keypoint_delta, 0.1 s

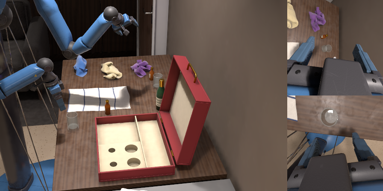R -398 994 1504, 19 98 9, 43 0 -90, 79. L -74 763 1926, 37 62 69, 86 -51 -1, 94. Base. Camera 1172, 1 53 85, 100 -1 0

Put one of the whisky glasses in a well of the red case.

R502503501 L500500500 B500500500
